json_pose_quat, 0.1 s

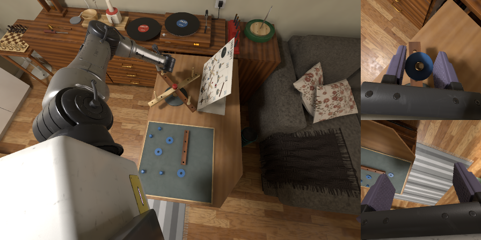R 545 -251 513, 0 0 -100, 0 -100 0, 94. L 348 723 192, -3 73 -68, 100 5 0, 44. Base. Head 66 68. Camera 183 52 907, 16 35 -92, 91 -41 0
{"right": {"position": [0.545, -0.251, 0.513], "rotation": [0.000, 1.000, 0.000, 0.000], "gripper": 0.094}, "left": {"position": [0.348, 0.723, 0.192], "rotation": [0.286, -0.633, -0.664, -0.276], "gripper": 0.044}, "base": [0.000, 0.000, 0.000], "head": [1.150, 1.181]}

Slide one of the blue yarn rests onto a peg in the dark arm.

{"right": {"position": [0.546, -0.251, 0.513]}, "left": {"position": [0.348, 0.723, 0.161], "gripper": 0.034}, "head": [1.149, 1.181]}
